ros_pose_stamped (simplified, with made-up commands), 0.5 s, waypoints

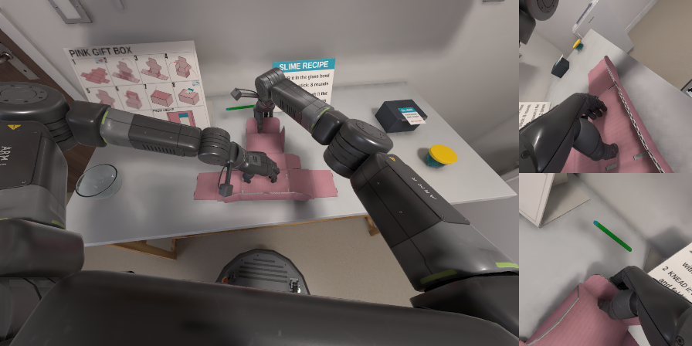R 619 63 817, -29 -3 -96, 92 27 -29, 0, tips 17 42 124, 21 56 125, 3 54 126, -12 52 122, -28 51 109. L 386 40 817, 12 2 -99, -21 98 0, 64, tips 12 -11 125, 21 -91 125, 4 -87 125, -12 -88 121, -27 -90 109. Base. Head 6 54. Camera 102 6 1324, 52 6 -85, 10 -99 -1
right_pose: {position: {x: 0.6193, y: 0.0628, z: 0.8174}, orientation: {x: -0.596, y: -0.790, z: 0.100, w: 0.108}}
right_gripper: {position: 0.0000}
right_thumb: {thumb_x: 0.0167, thumb_y: 0.0419, thumb_z: 0.1238}
right_index: {index_x: 0.0211, index_y: 0.0564, index_z: 0.1255}
right_middle: {middle_x: 0.0034, middle_y: 0.0539, middle_z: 0.1262}
right_ring: {ring_x: -0.0123, ring_y: 0.0518, ring_z: 0.1219}
right_little: {little_x: -0.0281, little_y: 0.0509, little_z: 0.1092}
left_pose: {position: {x: 0.3856, y: 0.0396, z: 0.8175}, orientation: {x: -0.107, y: 0.992, z: 0.005, w: 0.059}}
left_gripper: {position: 0.0637}
left_thumb: {thumb_x: 0.0125, thumb_y: -0.0106, thumb_z: 0.1246}
left_index: {index_x: 0.0211, index_y: -0.0915, index_z: 0.1251}
left_middle: {middle_x: 0.0037, middle_y: -0.0871, middle_z: 0.1250}
left_ring: {ring_x: -0.0122, ring_y: -0.0876, ring_z: 0.1215}
left_little: {little_x: -0.0272, little_y: -0.0898, little_z: 0.1090}
base: {forward: 0.0000, left: 0.0000, turn_left: 0.000}
head: {pan: 0.102, tilt: 0.937}

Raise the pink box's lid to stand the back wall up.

right_pose: {position: {x: 0.6150, y: 0.0615, z: 0.8147}, orientation: {x: -0.593, y: -0.786, z: 0.119, w: 0.128}}
right_thumb: {thumb_x: 0.0200, thumb_y: 0.0748, thumb_z: 0.1050}
right_index: {index_x: 0.0200, index_y: 0.0403, index_z: 0.1183}
right_middle: {middle_x: 0.0044, middle_y: 0.0458, middle_z: 0.1221}
right_ring: {ring_x: -0.0123, ring_y: 0.0493, ring_z: 0.1209}
right_little: {little_x: -0.0266, little_y: 0.0496, little_z: 0.1087}
left_pose: {position: {x: 0.3824, y: 0.0477, z: 0.7999}, orientation: {x: -0.113, y: 0.992, z: 0.005, w: 0.052}}
left_gripper: {position: 0.0764}
left_thumb: {thumb_x: 0.0277, thumb_y: 0.0068, thumb_z: 0.1228}
left_index: {index_x: 0.0209, index_y: -0.0810, index_z: 0.1255}
left_middle: {middle_x: 0.0037, middle_y: -0.0872, middle_z: 0.1249}
left_ring: {ring_x: -0.0122, ring_y: -0.0874, ring_z: 0.1214}
left_little: {little_x: -0.0272, little_y: -0.0897, little_z: 0.1093}
base: {forward: -0.0002, left: 0.0002, turn_left: 0.000}
